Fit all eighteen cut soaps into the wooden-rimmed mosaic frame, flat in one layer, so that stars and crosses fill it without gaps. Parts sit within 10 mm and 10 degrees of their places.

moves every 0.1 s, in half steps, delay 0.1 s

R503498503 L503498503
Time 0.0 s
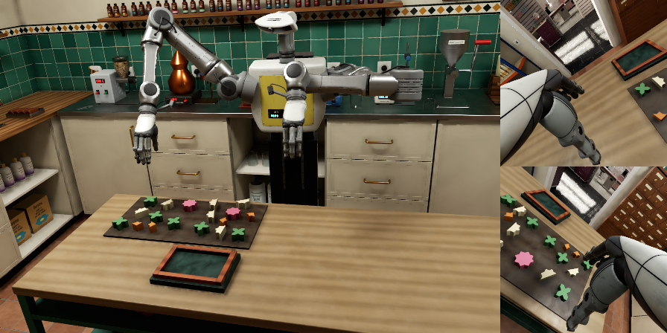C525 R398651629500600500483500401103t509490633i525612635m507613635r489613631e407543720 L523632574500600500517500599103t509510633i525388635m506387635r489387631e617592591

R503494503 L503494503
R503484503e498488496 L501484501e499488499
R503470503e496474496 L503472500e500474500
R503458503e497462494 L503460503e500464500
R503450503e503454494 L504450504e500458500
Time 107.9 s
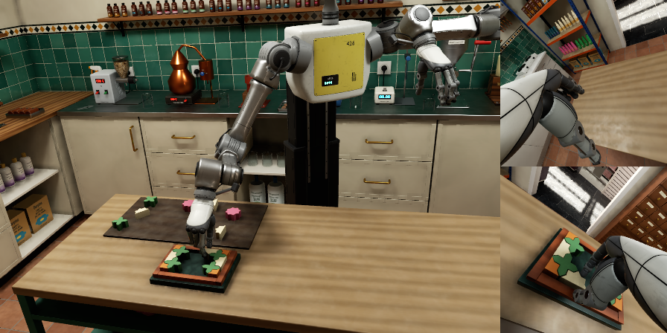C525 R454688526500600500467500406019t515526634i517574636m507548572r489545566e470654636 L628596569500600500466500594103t509510633i525388635m506387635r489387631e701556630

R508470532500462500500t501503500i500499500r500499504
R510478542500448500500r500500503
R513484548499440499500m500500502
R513490550499436499500m500500502r500500501
R513492550500434497500t500501500m500500502
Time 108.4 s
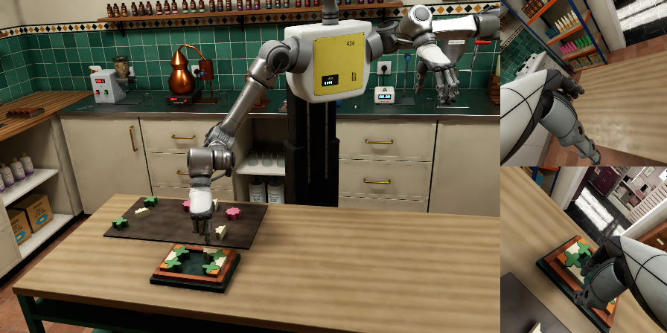C525 R456682535499600500510500400017t515528634i517574636m507547576r489544571e455646648 L628596569500600500466500594103t509510633i525388635m506387635r489387631e701556630

R513494550500434497500m500500502
R513496550500434497500m500500502e455458519
R515498552500434497500m500500502e465462508
R515500552501436499500m500500502e469462501
R512504549501438499500e474466495
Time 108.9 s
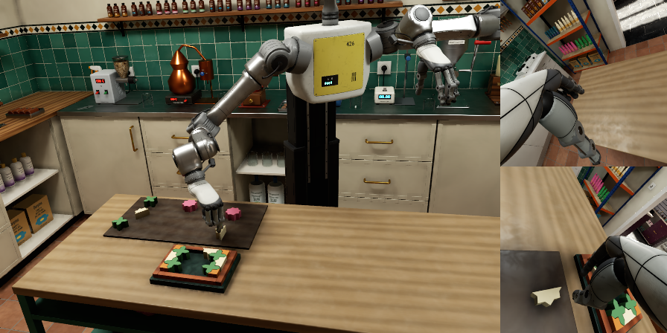C525 R460682549499600499566500425016t515528634i517574636m507547579r489543571e443634654 L628596569500600500466500594103t509510633i525388635m506387635r489387631e701556630

R512508546501440499500e483476489
R510510539501450499500
R508512532501460499500
R505514524501472499500
R505512515501482499500
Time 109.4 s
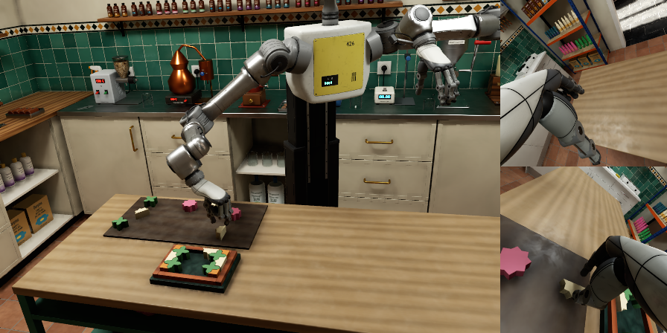C525 R463686559500600499593500463016t515528634i517574636m507547580r489543571e440630652 L628596569500600500466500594103t509510633i525388635m506387635r489387631e701556630

R503506508
R502500504500496500500
hold
hold
R502506504
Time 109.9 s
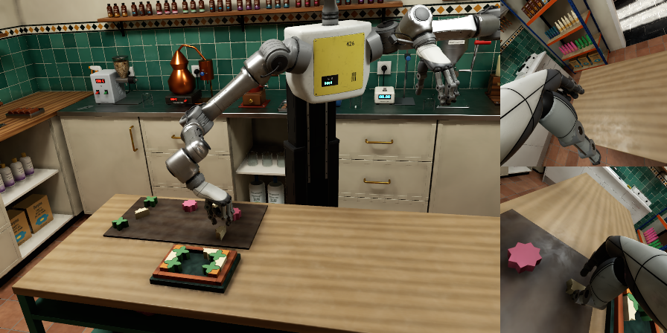C525 R463687561500600500595500469016t515528634i517574636m507547580r489543571e440630652 L628596569500600500466500594103t509510633i525388635m506387635r489387631e701556630

R502516504
R502524504
R502524504
R501514501
hold
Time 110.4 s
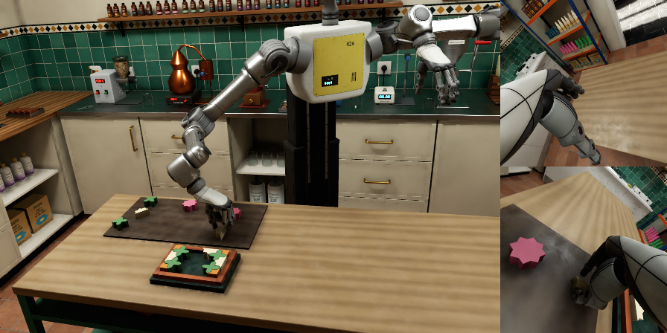C525 R463693561501600500595499469016t515528634i517574636m507547580r489543571e442632652 L628596569500600500466500594103t509510633i525388635m506387635r489387631e701556630

hold
hold
R500498503t501504500i500496500
Rt501505500i500494500
Rt501505500
Rt501504500i500494500
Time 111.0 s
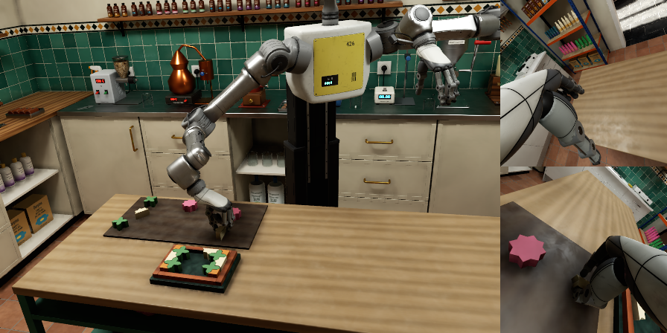C525 R463693561500600500595500469010t515532634i517570636m507547580r489543571e442632652 L628596569500600500466500594103t509510633i525388635m506387635r489387631e701556630

Rt500504500i500494500
Rt501504500i501494500
Rt500504499i500495498
Rt501511497i502489496m500500497r500500498
Rt502517494i503483493r500500497
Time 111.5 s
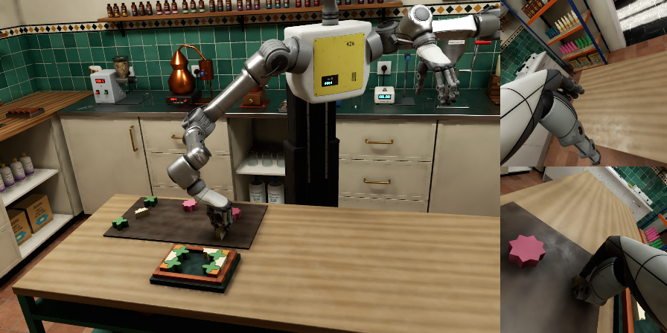C525 R463693561500600500595500469006t516534635i517566636m507547580r489543571e442632652 L628596569500600500466500594103t509510633i525388635m506387635r489387631e701556630

Rt502518494i503483494m500500496r500500497
R502488504t502519494i503482494m500500497r500500497
R502470504t502518494m500500497r500500497
R497456492500510500500t502518494m500500497r500500497
R489450474500524500500t502518494m500500497r500500497
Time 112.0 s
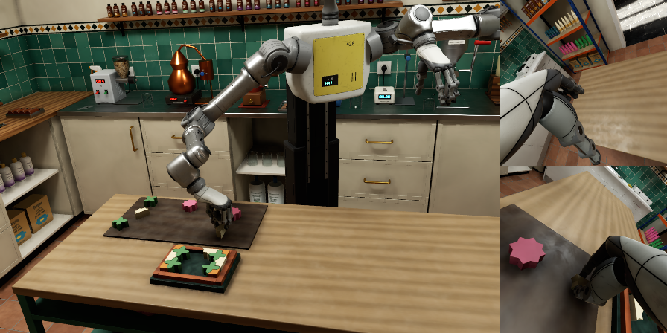C525 R463689561500600500595500468004t516535634i518565636m507547575r489544566e441630652 L628596569500600500466500594103t509510633i525388635m506387635r489387631e701556630

R481456453500538500500t502518494m500500497r500501497
R472470433500554500500t502518494m500500497r500501497
R466482422500564500500t502518494m500500497r500501497
R467488421500566500500t502518494m500500497r500501498
R467492421499566501500t502518494m500501497r500501498
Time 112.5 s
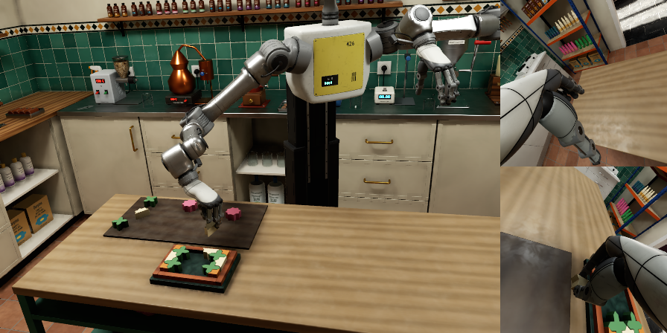C525 R456681544501600501571500429004t516535634i518565636m507547570r489545562e443631645 L628596569500600500466500594103t509510633i525388635m506387635r489387631e701556630

R467494421497566503500t502518494r500502499
R467496421497566503500e540530447
R467498421497566503500e549532439
R469500422497564503500
R470502426497562503500
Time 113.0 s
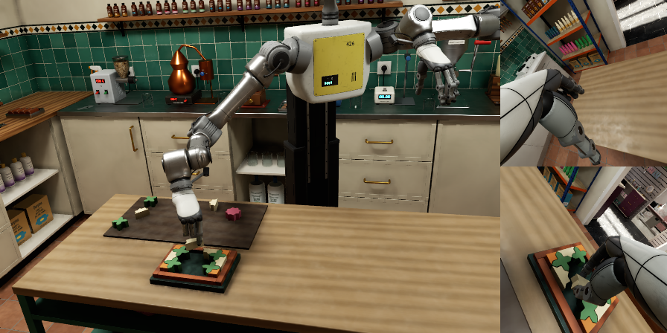C525 R446680521502600501516501401005t516535634i518565636m507548568r489547560e453638630 L628596569500600500466500594103t509510633i525388635m506387635r489387631e701556630

R475504436497554503500
R479504446499544504500
R486506460499534504500
R491506475499524504500
R495504487500514503500
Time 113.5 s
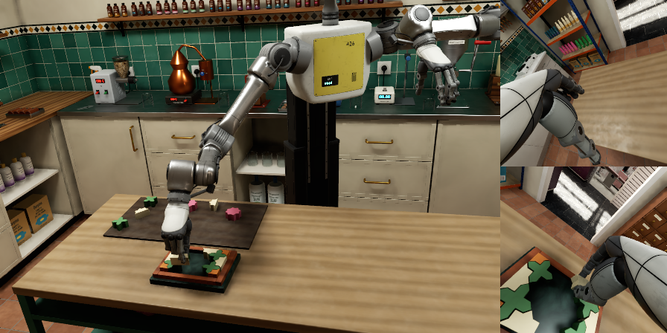C525 R439682506501600500474501404005t516535634i518565636m507548568r489547560e463639615 L628596569500600500466500594103t509510633i525388635m506387635r489387631e701556630

R500500497499506501500
R501498501
hold
hold
R500498503
R500500503500502500500
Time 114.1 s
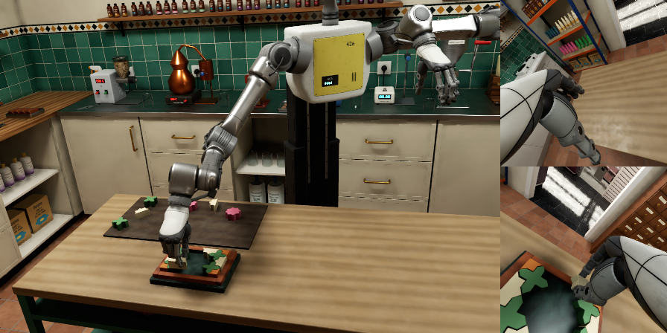C525 R439683504501600500469500405005t516535634i518565636m507548568r489547560e464639615 L628596569500600500466500594103t509510633i525388635m506387635r489387631e701556630

R500502503
R500504503
R500506503
R502506504
R502506504
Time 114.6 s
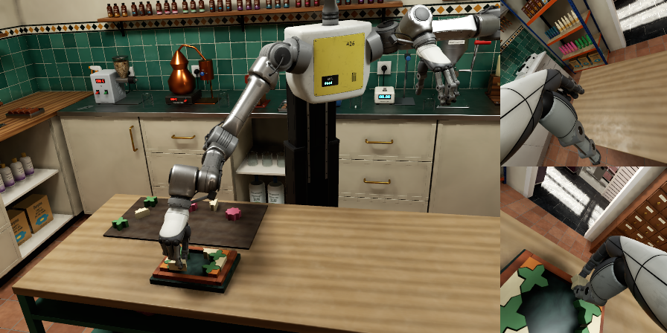C525 R439685504501600500468500405005t516535634i518565636m507548568r489547560e465640614 L628596569500600500466500594103t509510633i525388635m506387635r489387631e701556630

R500506506
R500506506
R502506504
R502506504
R502504504
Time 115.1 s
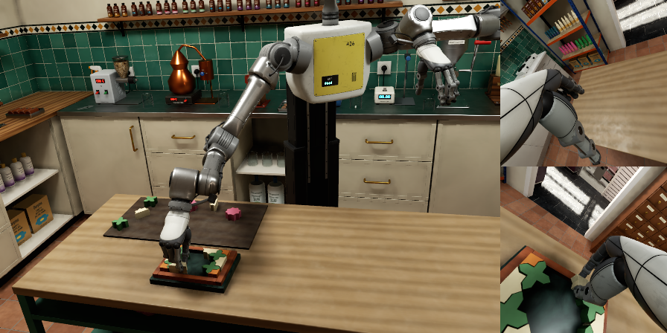C525 R439687505501600500468500405005t516535634i518565636m507548568r489547560e465641615 L628596569500600500466500594103t509510633i525388635m506387635r489387631e701556630

R500504503
R500504503
R501504501
R501506501
R501504501
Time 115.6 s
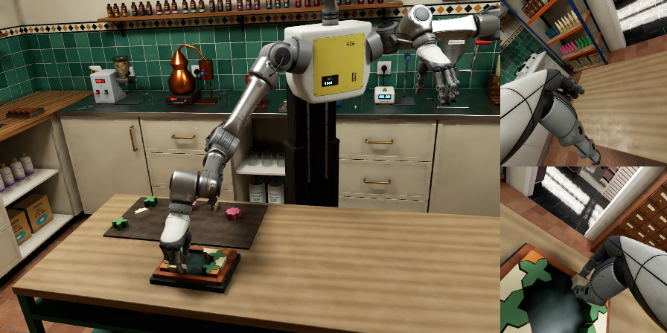C525 R439689505501600500468500405005t516535634i518565636m507548568r489547560e466641615 L628596569500600500466500594103t509510633i525388635m506387635r489387631e701556630

hold
hold
Rt504515495i502486495
Rt501506499i500495499
Rt500499500i500501500
hold
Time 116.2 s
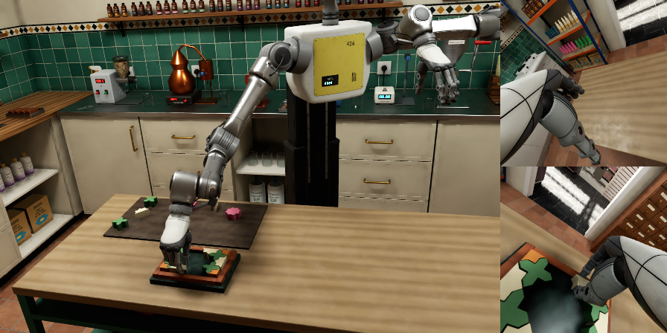C525 R439690505501600500468500405007t516533635i518565636m507548568r489547560e466641615 L628596569500600500466500594103t509510633i525388635m506387635r489387631e701556630

Ri500502500
Rt500501499
Rt500499499i500505500
R500496503t499495499i499510500m500500502r500499503
R499480504t499494500i498511500m500497505r500498506
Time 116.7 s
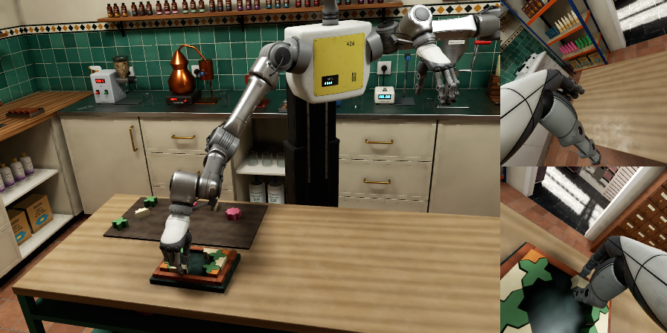C525 R438690505501600500468500405011t515531634i518568635m507548568r489547561e466641615 L628596569500600500466500594103t509510633i525388635m506387635r489387631e701556630

R495464512500498500500t499496500m500498508r500497507
R482462538500490500500t500500501i499501500m500499508r500498507
R464470568500482500500i500498500m500501506r500499505
R447480593500476500500m500501504
R436488610500470500500t500501500i500498500
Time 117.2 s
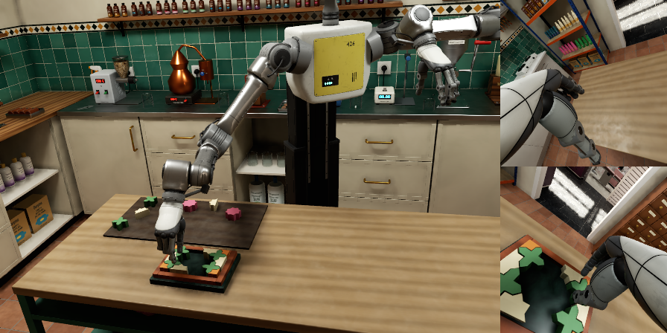C525 R431683518500600500480500402016t515528635i516574635m507547578r489544570e455639628 L628596569500600500466500594103t509510633i525388635m506387635r489387631e701556630

R434492616500468497500m500500502r500500501
R434496616500468497500
R434498616501468499500
R432496617501468499500
R432496617501468499500e467464571
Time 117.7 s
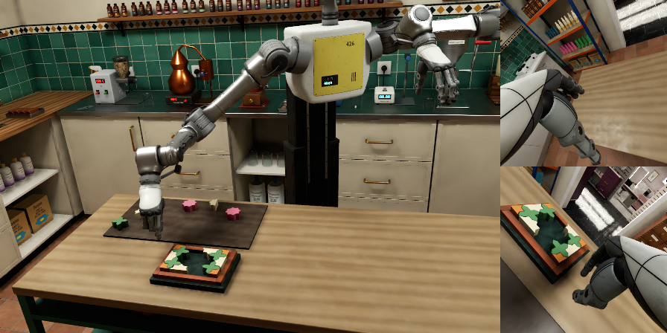C525 R413682549500600500510500401015t515528635i516574635m507546580r489544571e440630655 L628596569500600500466500594103t509510633i525388635m506387635r489387631e701556630

R432498617501468499500e477466560
R434500616501468499500e479466549
R434498616501468499500
R435502612501468499500
R439508604500470500500
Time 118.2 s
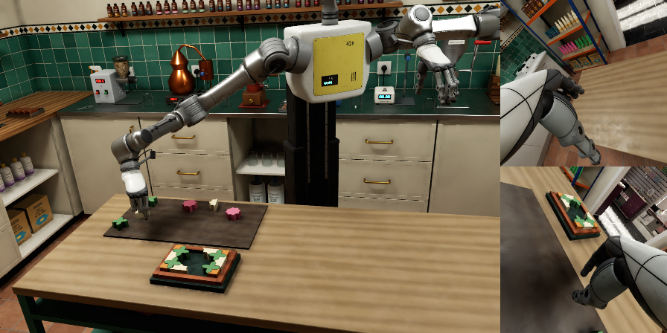C525 R394682580500600500540500408015t515528635i516574635m507546580r489544571e435622670 L628596569500600500466500594103t509510633i525388635m506387635r489387631e701556630

R451514588500476500500
R462516571501482499500
R474516549501488499500
R484514529501492499500
R494508516
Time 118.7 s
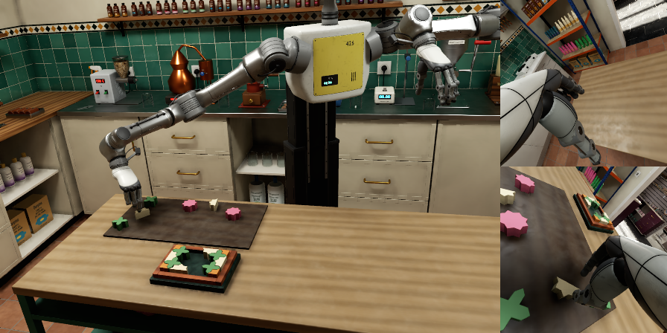C525 R385687596501600499554499416015t515528635i516574635m507546580r489544571e433619670 L628596569500600500466500594103t509510633i525388635m506387635r489387631e701556630

hold
R502498504501500501500
hold
R501498501
R501506501
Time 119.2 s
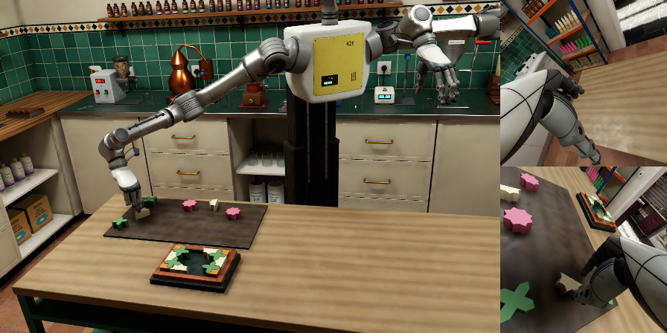C525 R385688597500600500554500416015t515528635i516574635m507546580r489544571e433619669 L628596569500600500466500594103t509510633i525388635m506387635r489387631e701556630

R502516504
R502522504
R500524503
R501514501
hold
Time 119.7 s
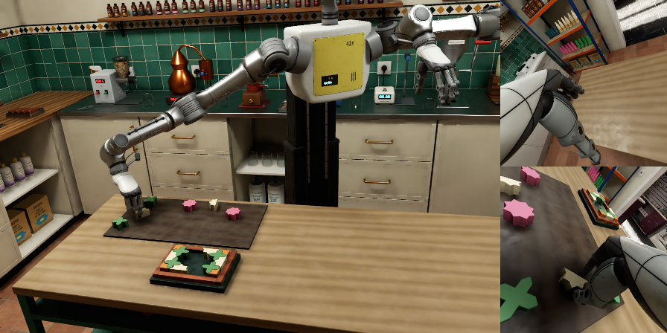C525 R385693597501600500554500416015t515528635i516574635m507546580r489544571e434621667 L628596569500600500466500594103t509510633i525388635m506387635r489387631e701556630

hold
hold
R502498504t501504500i500497500
Rt501506500i500495500
hold
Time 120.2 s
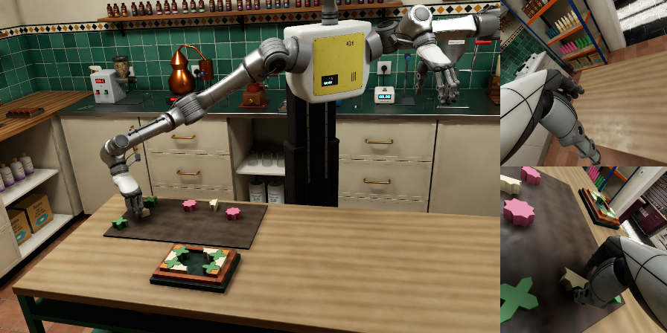C525 R385693597500600500554500416011t515531635i516571635m507546580r489544571e434621667 L628596569500600500466500594103t509510633i525388635m506387635r489387631e701556630

Rt501505500i500495500
Rt501505500i500495500
Rt501505500i501495500
Rt500504499i500496499
Rt501511496i502490496m500500497r500500497
Rt502517494i503483494
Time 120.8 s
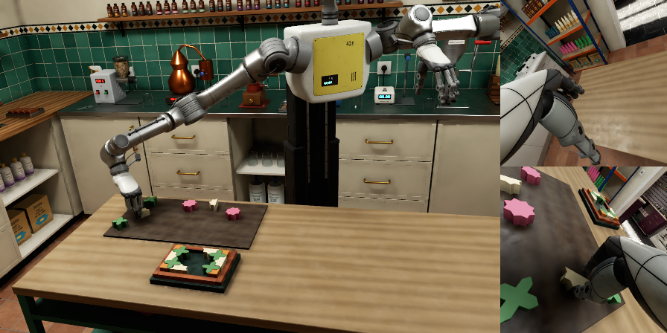C525 R385693597500600500554500416005t516535635i516567636m507547580r489544571e434621667 L628596569500600500466500594103t509510633i525388635m506387635r489387631e701556630

Rt502518494i503483494m500500496r500500497
R501488501t501518494i502483494m500500497r500500497
R501470501t501518494m500500497r500500497
R508456491500502500500t502518494m500500497r500500497
R522450474500508500500t502517494i503483494m500500497r500501497
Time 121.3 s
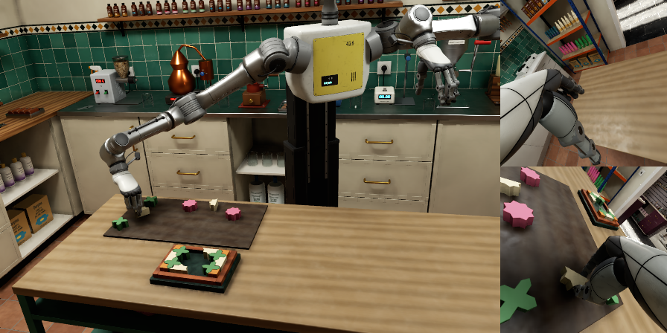C525 R385689596500600500554500416004t516537634i517566635m507547575r489544566e434620669 L628596569500600500466500594103t509510633i525388635m506387635r489387631e701556630

R539454446500516500500t502517494m500500497r500501497
R556468419499524499500t501517494m500500497r500501497
R567482401497528500500t502517494m500500497r500501497
R571490397499528501500t502517494m500500497
R571494397500528500500t502517494m500501498r500501498
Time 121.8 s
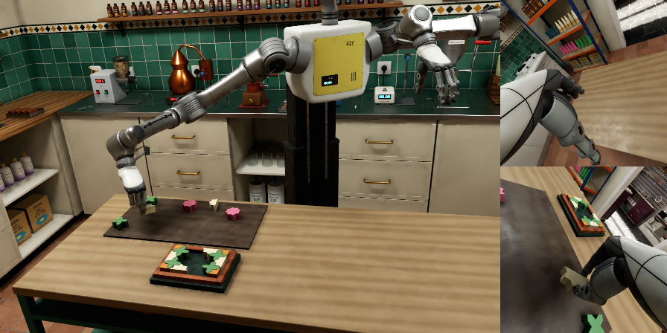C525 R398681576500600501537500407004t516537634i517567635m507547570r489545561e435623668 L628596569500600500466500594103t509510633i525388635m506387635r489387631e701556630

R571496397499528499500t502517494m500501498r500501499
R570496398497528500500t502517494m500501499
R570498398497528500500t502517494
R571498397499528501500t502517494
R571498397499528501500t502517494
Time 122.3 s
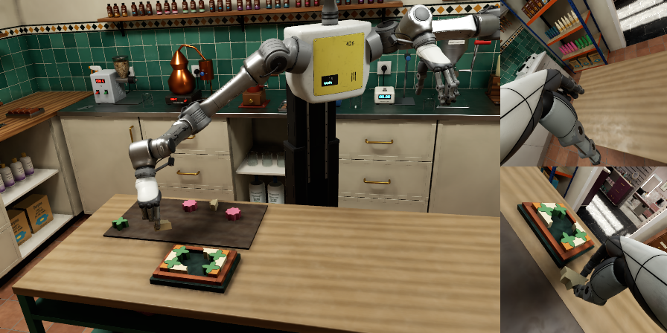C525 R417681547501600501511501401004t516537634i517567635m507548568r489546560e441631652 L628596569500600500466500594103t509510633i525388635m506387635r489387631e701556630

R571496394497530503500t502517494
R569498395499530501500t502517494
R568498400499528501500t502517494
R567500404499526501500t502517494
R559502416499522501500t502517494
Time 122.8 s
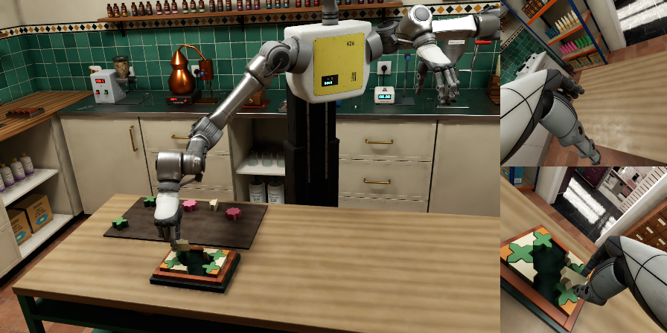C525 R436681518501600500484501401004t516537634i517567635m507548568r489546560e455638627 L628596569500600500466500594103t509510633i525388635m506387635r489387631e701556630

R548504430499520501500t502517494
R536506449499516501500t501517494
R524506468499510501500t501517494
R515504484t501517494
R507502495499502501500t501517494
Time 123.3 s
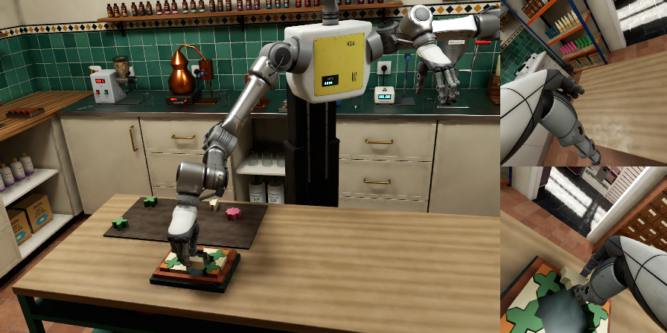C525 R446683502501600500470501405004t516537634i517567635m507548568r489546560e465639614 L628596569500600500466500594103t509510633i525388635m506387635r489387631e701556630

Rt501517494
Rt501517494
Rt501517494
R502498504t501517494
R502500510500502500500t501517494
R502502510t501517494
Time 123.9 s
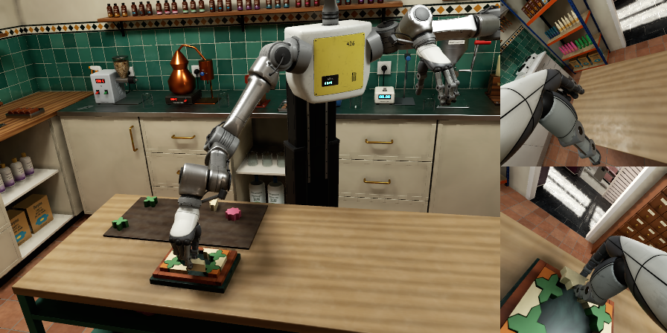C525 R446683502501600500469500405004t516537634i517567635m507548568r489546560e465640614 L628596569500600500466500594103t509510633i525388635m506387635r489387631e701556630

R502504507t501517494
R502506504t501517494
R501508501t501517494
R503506503t501517494
R503506506t501517494
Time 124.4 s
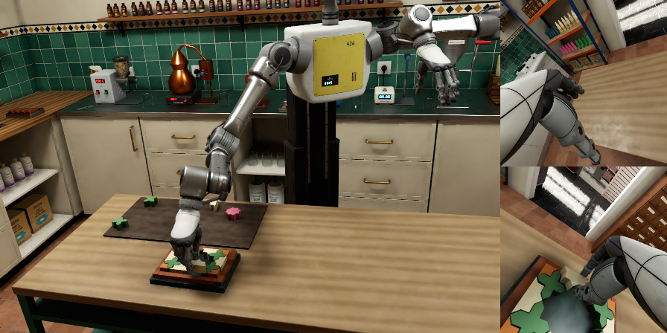C525 R446686503501600500468500405004t516537634i517567635m507548568r489546560e466641615 L628596569500600500466500594103t509510633i525388635m506387635r489387631e701556630

R503506506t501517494
R502506504t501517494i503482494
R502506504t501517495
R503504503t501517495
R501506501t501517495
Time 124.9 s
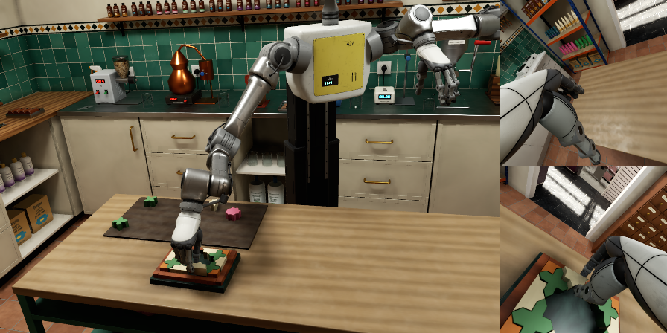C525 R447688503501600500468500405004t516537634i517566635m507548568r489546560e467642615 L628596569500600500466500594103t509510633i525388635m506387635r489387631e701556630

R501506501t501517494
R503506503t501517494
Rt501517494
Rt501517494
R501498501t501517494
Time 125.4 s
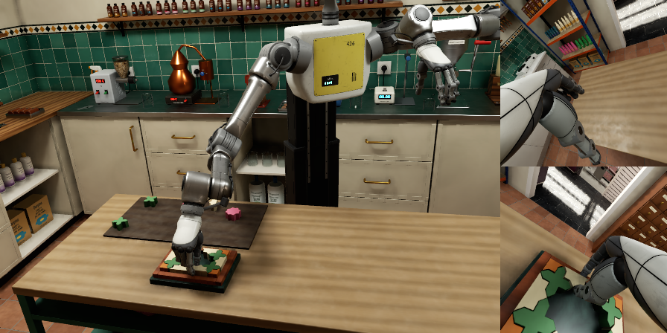C525 R447690503501600500468500405004t516537634i517566635m507548568r489546560e467642615 L628596569500600500466500594103t509510633i525388635m506387635r489387631e701556630

Rt501517494
Rt501511497i502489497
Rt500503499i500497499
R501498501500502500500t500499500i500501500
hold
Ri500502500
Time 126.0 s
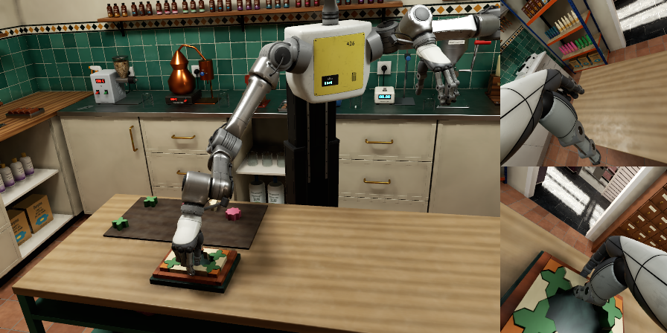C525 R447690503501600500467500406007t516534635i517567635m507548568r489546560e468642615 L628596569500600500466500594103t509510633i525388635m506387635r489387631e701556630

R500498503500498500500t500500499i500502500
Rt500497499i500505500
Rt499493499i499508500m500500503r500498504
R502492504i499509500m500499506r500497507
R502478504500502500500t499496501i498508501m499500506r500498508
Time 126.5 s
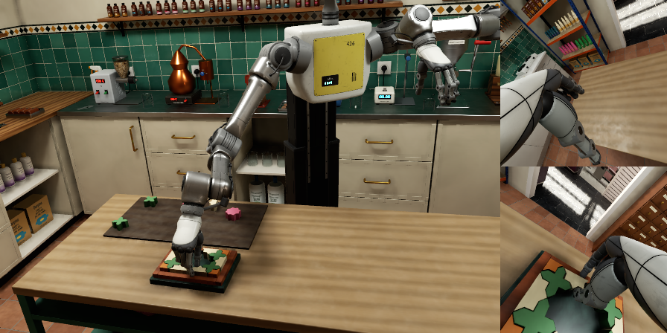C525 R447690503501600500468500405016t515529633i517574635m507548571r489544564e467642615 L628596569500600500466500594103t509510633i525388635m506387635r489387631e701556630

R502466515500506500500t500500501i500501501m499500507r500499506
R505464545500516500500i500497500m499500506r500500504
R506472576500530500500t500501500m500500502r500500503
R507480602500540500500m500500502
R508490619501548501500m500500502
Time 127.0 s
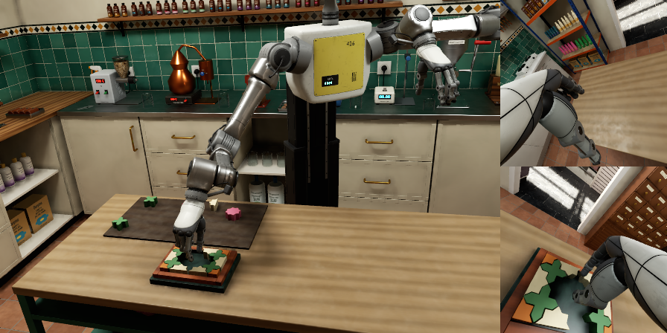C525 R448682518501600499449499414016t515528634i516574635m507547577r489543571e466649627 L628596569500600500466500594103t509510633i525388635m506387635r489387631e701556630

R508496624503550500500
R508498624503550500500
R509500626503550500500
R509500626503552500500
R509500626504550498500
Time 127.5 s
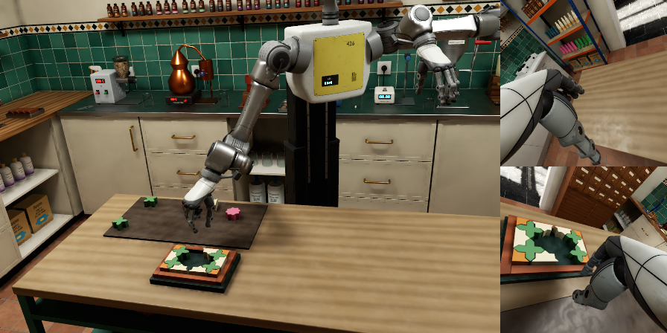C525 R450681552500600498415499447016t515528634i516574635m507547580r489543571e477661650 L628596569500600500466500594103t509510633i525388635m506387635r489387631e701556630

R509502626504550498500
R509502626504552501500e548522558
R508504624504550501500e546518556
R508508619504548498500e549516553
R509512609504544498500e549512548
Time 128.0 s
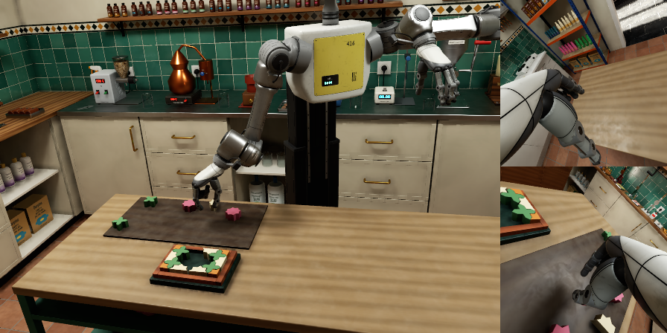C525 R452682585501600498400500491016t515528634i516574635m507547580r489543571e490667668 L628596569500600500466500594103t509510633i525388635m506387635r489387631e701556630

R506516590503536500500e543508542
R504518569503528500500e534506534
R503518547503520500500
R503516530503512500500
hold
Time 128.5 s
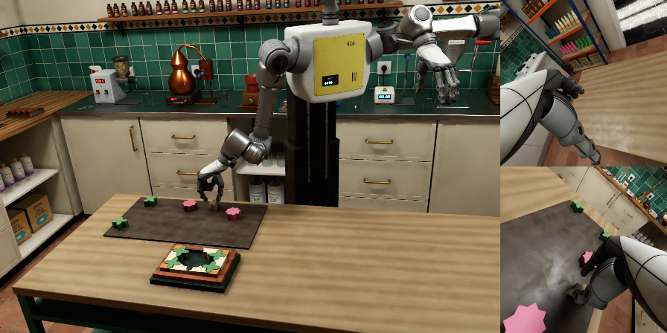C525 R453687602501600499401501515016t515528634i516574635m507547580r489543571e499668677 L628596569500600500466500594103t509510633i525388635m506387635r489387631e701556630

hold
hold
R500508503
R500518503
R500524503
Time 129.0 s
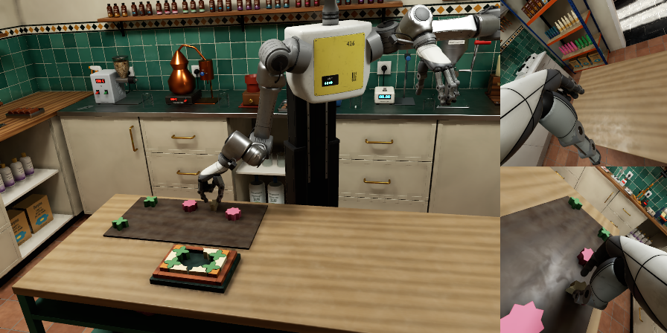C525 R453689602501600500401501515016t515528634i516574635m507547580r489543571e500668678 L628596569500600500466500594103t509510633i525388635m506387635r489387631e701556630

R501524501
R501516501
hold
R500498503
hold
hold
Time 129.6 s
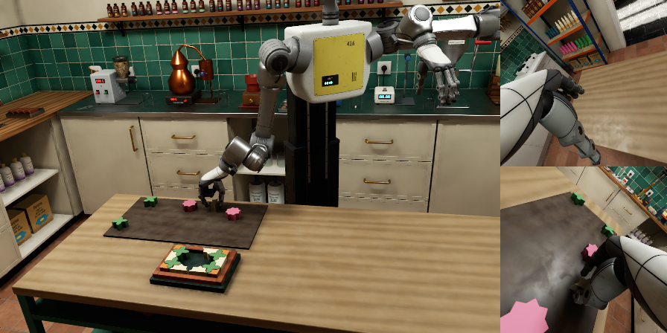C525 R453693602501600500401501515016t515528634i516574635m507547580r489543571e501668679 L628596569500600500466500594103t509510633i525388635m506387635r489387631e701556630

hold
Rt501503500i500497500
Rt501505500i500496500
Ri500496500
Rt501504500i500496500
Rt501504500i500496500
Rt501504500i500496500
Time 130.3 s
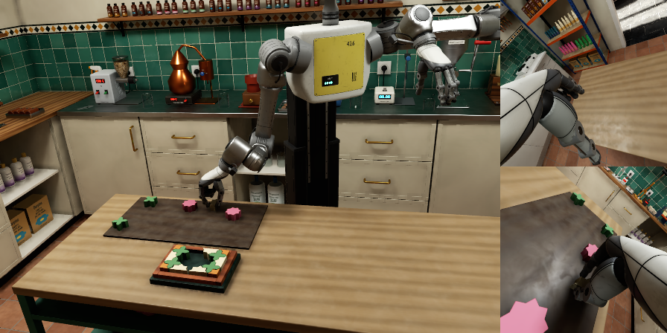C525 R453693602501600500401501515007t516534634i517569635m507547580r489543571e501668679 L628596569500600500466500594103t509510633i525388635m506387635r489387631e701556630

Rt501504500i500495500
Rt500503499i500496499
Rt501510497i502490497m500500498r500500498
Rt502516494i503484494m500500496r500500497
R500490503t502517494i503484494r500500497
R500474503t501518494i502483494m500500497r500500497
